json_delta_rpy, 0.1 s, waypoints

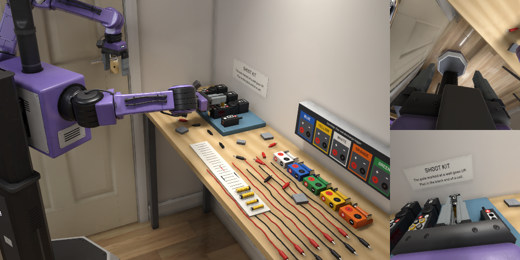R 690 -348 108, 88 -48 -4, -48 -88 0, 13. L 440 20 226, 0 0 -100, 0 -100 0, 94. Base. Camera -684 -1182 823, 72 51 -48, 58 -81 1

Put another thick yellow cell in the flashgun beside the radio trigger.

{"right": {"position": {"x": -1.2, "y": 1.6, "z": -10.0}, "rotation": {"roll": -0.1, "pitch": -0.3, "yaw": 0.1}, "grip": 0.00}, "left": {"position": {"x": 0.0, "y": -0.3, "z": 0.2}, "rotation": {"roll": -0.1, "pitch": 0.0, "yaw": 0.0}}, "base": {"forward": 0.0, "left": 0.0, "turn_left": 0.1}}
